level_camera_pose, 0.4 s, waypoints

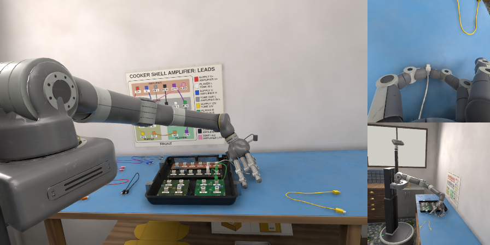R 291 427 846, 47 82 -32, -44 -9 -89, 5, tips 0 -16 158, 30 113 166, 0 12 160, -30 119 162. Base. Camera 437, -2 19 98, 100 8 0
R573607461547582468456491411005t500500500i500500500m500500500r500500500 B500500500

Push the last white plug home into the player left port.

R573601461548582468456491411000t500507497i500493505m500492496r500488508 B500500501
